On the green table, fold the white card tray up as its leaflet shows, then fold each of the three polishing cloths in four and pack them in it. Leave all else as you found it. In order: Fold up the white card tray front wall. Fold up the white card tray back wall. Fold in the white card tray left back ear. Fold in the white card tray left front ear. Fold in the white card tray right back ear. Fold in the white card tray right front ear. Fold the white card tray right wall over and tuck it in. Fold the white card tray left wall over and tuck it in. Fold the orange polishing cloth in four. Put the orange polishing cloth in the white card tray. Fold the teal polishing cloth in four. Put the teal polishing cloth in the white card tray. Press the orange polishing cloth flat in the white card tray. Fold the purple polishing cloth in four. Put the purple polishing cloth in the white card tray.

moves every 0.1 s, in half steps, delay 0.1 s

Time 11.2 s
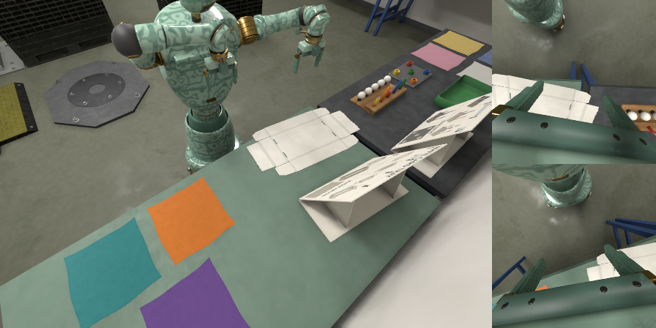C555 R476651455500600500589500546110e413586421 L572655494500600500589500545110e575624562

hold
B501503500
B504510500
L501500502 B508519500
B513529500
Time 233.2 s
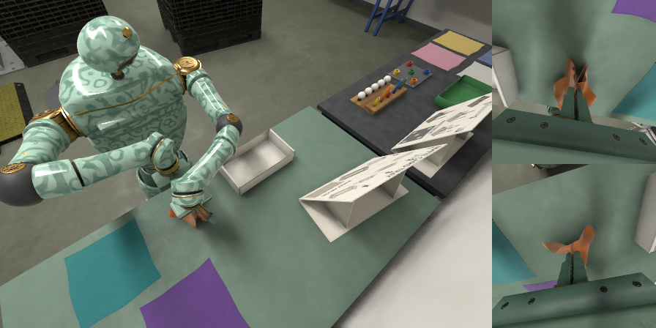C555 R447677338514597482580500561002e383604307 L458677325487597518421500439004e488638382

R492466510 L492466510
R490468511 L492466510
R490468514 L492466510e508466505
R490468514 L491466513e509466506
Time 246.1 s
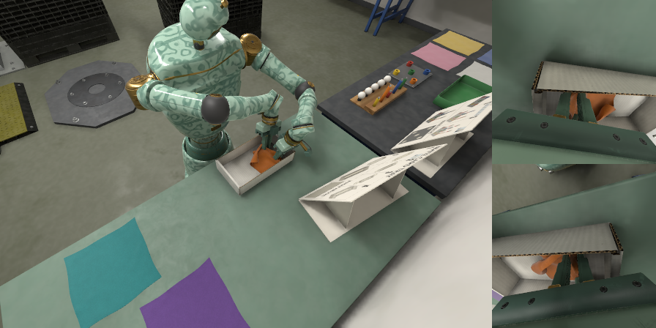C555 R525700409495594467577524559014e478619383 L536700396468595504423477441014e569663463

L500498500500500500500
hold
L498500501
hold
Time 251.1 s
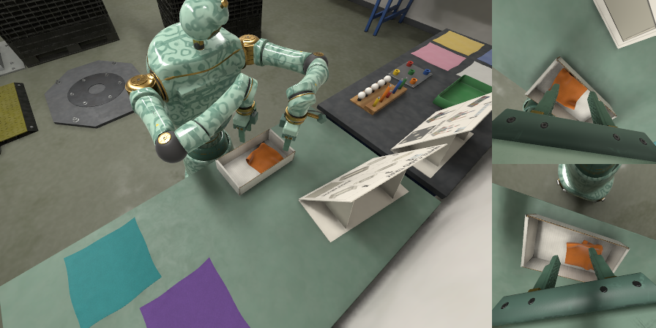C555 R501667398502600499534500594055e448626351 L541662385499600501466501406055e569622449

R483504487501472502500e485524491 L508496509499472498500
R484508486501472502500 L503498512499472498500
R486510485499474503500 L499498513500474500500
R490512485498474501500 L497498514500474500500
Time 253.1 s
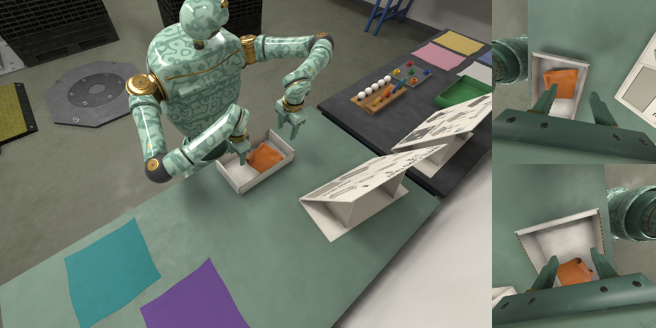C555 R494681381500600500441500580061e434647346 L540661397500600500559500419061e573611462

hold
hold
hold
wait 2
B500499500
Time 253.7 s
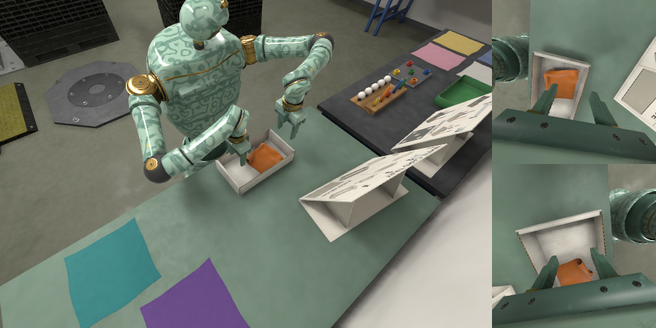C555 R494681380500600500439500579061e433647346 L540661398500600500561500421061e573610462

B500495500
B500488500
B500481500
B500474500
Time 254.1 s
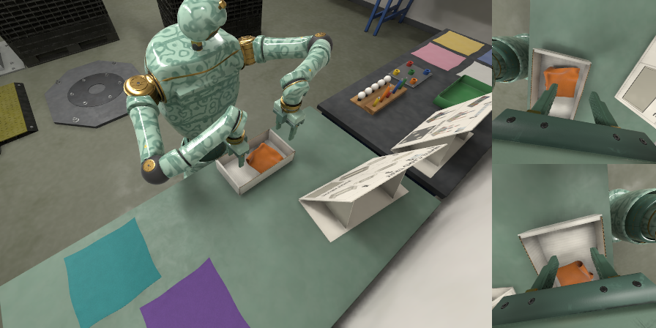C555 R491681378500600500439500579061e431647344 L538661396500600500561500421061e571610461

B500468500
B500463500
B499457500
B499452500
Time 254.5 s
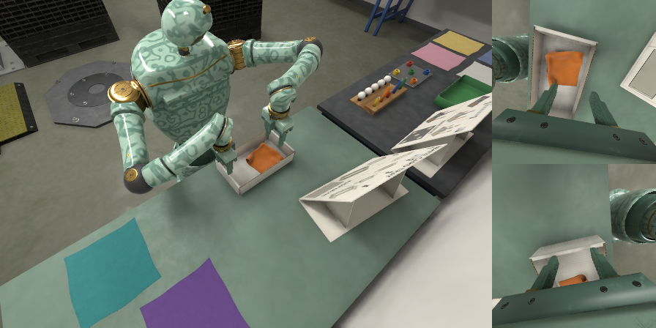C555 R480681369500600500439500579061e421647336 L526661387500600500561500420061e561610452

B500447499
B500443499
B499440500
B499436500
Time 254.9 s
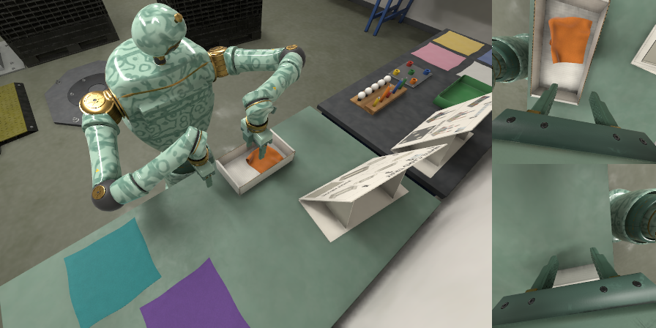C555 R461682355500600500439500580061e403647322 L507662372500600500561500420061e543610439

B500433500
B500432499
B499431499
B499431500
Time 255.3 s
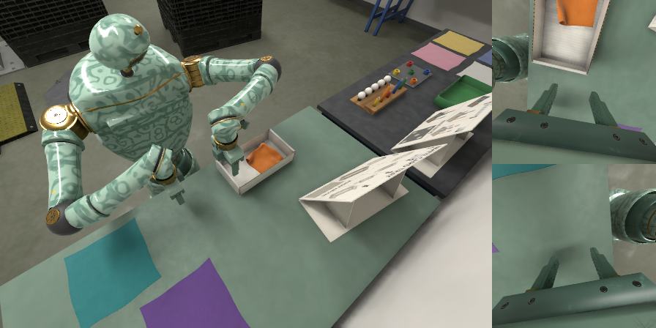C555 R438682337500600500440500580061e380647305 L484662354500600500560500420061e520610421

B500431500
B500433499
R500500500 B499434499
B499436500
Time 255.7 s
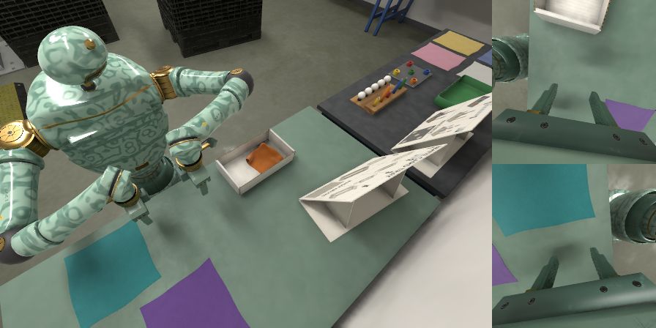C555 R414682319500600500440500580061e356647287 L460661336500600500560500420061e496610403

B500438500
B500442500
B500446500
B499451500
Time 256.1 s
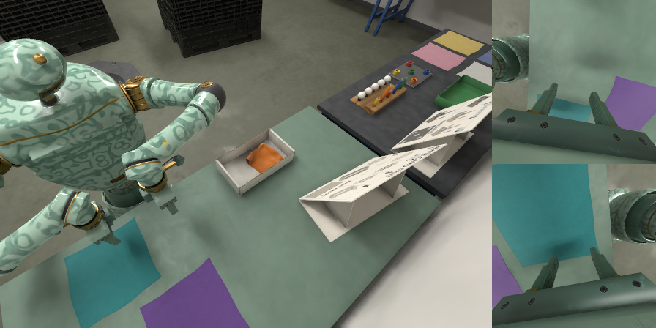C555 R393682303500600500440500580061e335647271 L440662321500600500560500420061e475610387

B499455499
B500461499
B500467500
B500473500
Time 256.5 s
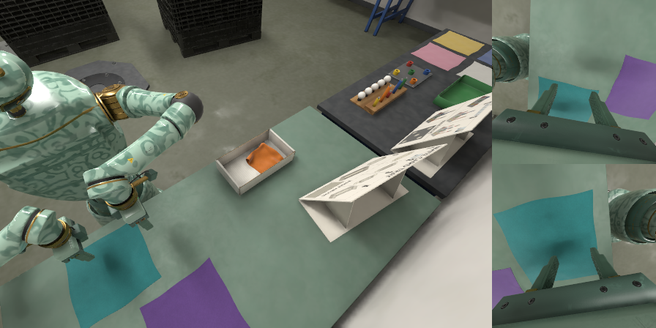C555 R378681292500600501440500580061e319647259 L424661309500600500560500420061e459610375

B500479500
B500486500
B500493500
hold
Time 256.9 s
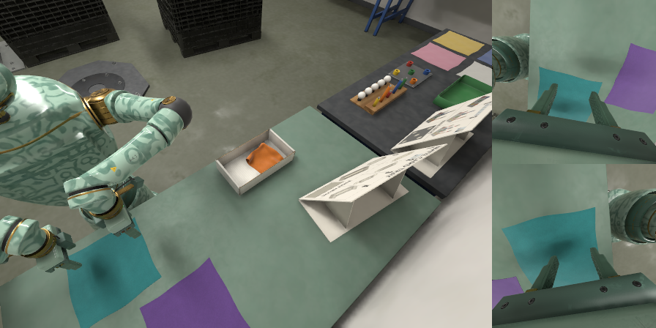C555 R372681287500600501440500580061e311647253 L418661304500600500560500420061e452610369

hold
hold
hold
hold
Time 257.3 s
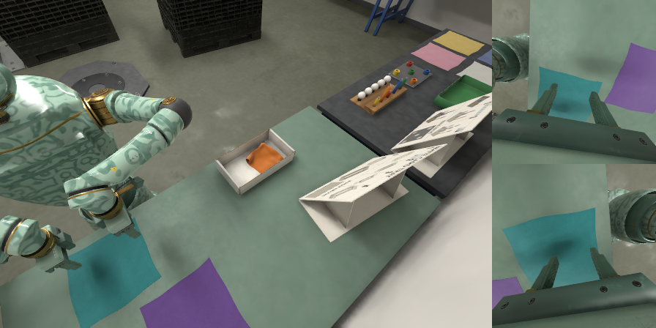C555 R372681287500600500440500580061e311647253 L418661304500600500560500420061e451610368

hold
R498502494 L493510497
R499508487 L487522491
R499512477 L483534485
R498514471 L478544481
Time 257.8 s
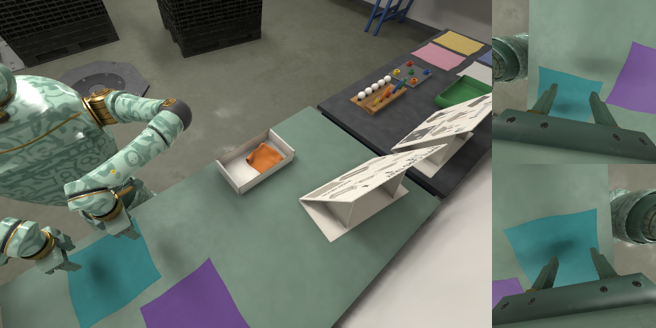C555 R372682286500600500440500580061e310648253 L417664304500600500560500420061e451612367

R497518466500502500500 L474554478500502500500
R500520462 L472558478
R499522461 L474562478
R499520461 L478564481
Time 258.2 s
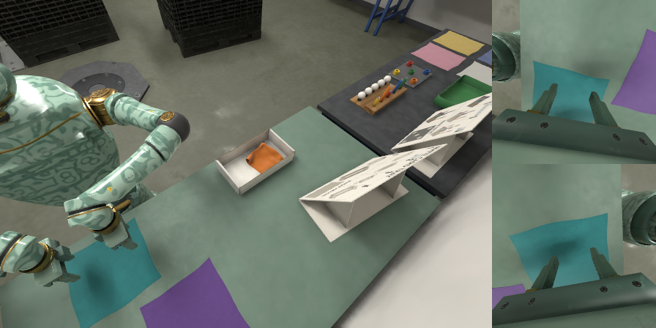C555 R372686278500600501440499580061e307652253 L412675299500600501559500420061e449618360

R500518467497502499500 L486558490
R500514474 L493548497
R500510481e493518504 L497538499
R499506487 L497526499
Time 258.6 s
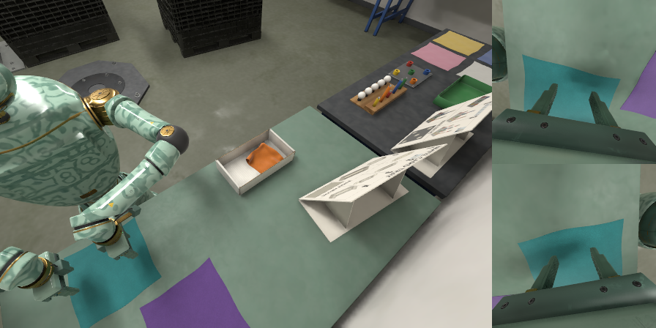C555 R372690271500600500441500581061e304655253 L409688296500600501559500420061e448626356

R498504494 L498512501
L499502503500502500500
hold
hold
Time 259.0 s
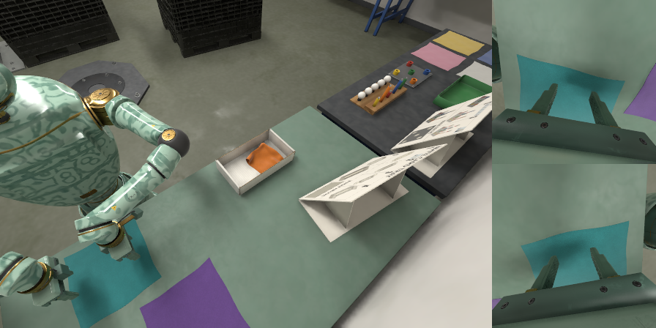C555 R371692269500600500441500581061e304657254 L409691296500600500559500419061e448629356

R499504498 L500506500
R497512499 L500512500
R496520500 L501520502
R494526499 L502524503
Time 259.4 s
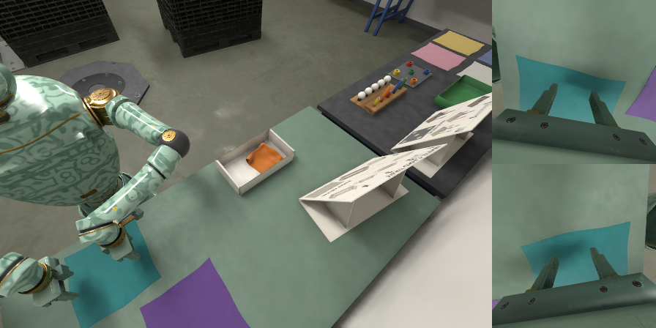C555 R371693269500600500441500581061e303658254 L409693296500600500559500419061e448630356

R494530499 L502530503
R494532499 L502532503
R494530499 L502530503
R494524499 L502526503
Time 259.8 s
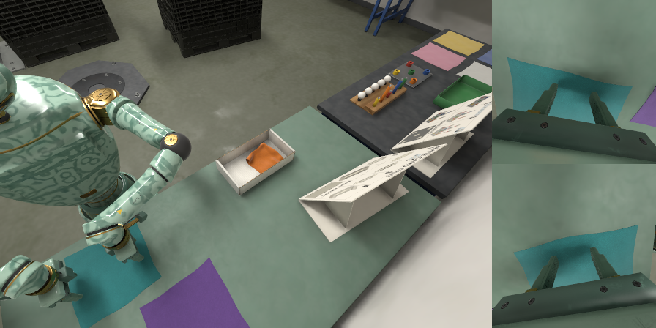C555 R370699268500600500441500581061e301663256 L409699296500600500559500419061e448634356

R496518498e495522510 L501518502
R497512499 L501512502
R498506501
R498502501500500500497 L498500501
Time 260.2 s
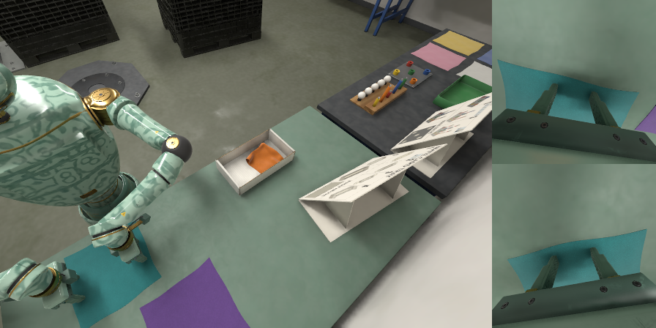C555 R369704268500600500441500581061e300668258 L410704297500600500559500419061e448637357

L498500501500500500497
L498500501500500500496
hold
L500500500500500500503
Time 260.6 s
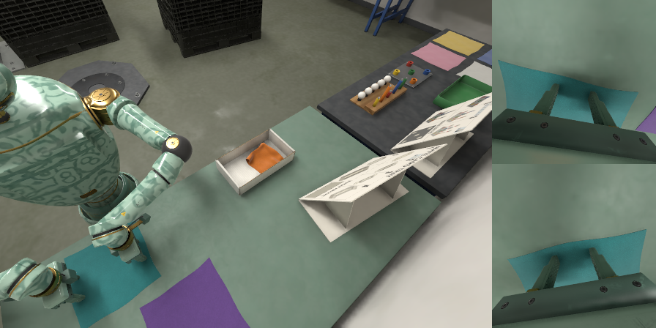C555 R369704268500600500441500581058e300668258 L409704297500600500559500419057e448637357

hold
R500502500500500500503
hold
hold
